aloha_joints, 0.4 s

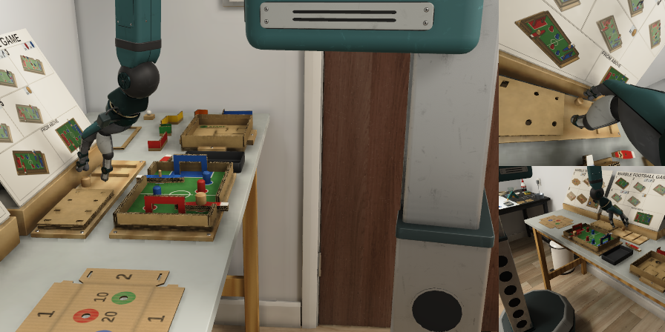R joints 21 74 100 -31 0, 555 -174 47, 0 0 -100, 93 -36 0, 60, tips 18 40 124, 22 115 120, 4 116 124. Torso joints 844. Base. Camera -63 850 463, 27 -90 -33, -96 -28 -2
[0.367, 1.295, 1.741, -0.542, -0.004, 0.63, 0.018, 0.040, 0.124, 0.022, 0.115, 0.120, 0.004, 0.116, 0.124, 0.844, 0.000, 0.000, 0.000]

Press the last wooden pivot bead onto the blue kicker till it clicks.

[0.367, 1.317, 1.721, -0.545, -0.003, 0.63, 0.019, 0.041, 0.124, 0.022, 0.117, 0.119, 0.004, 0.116, 0.124, 0.844, 0.000, 0.000, 0.000]
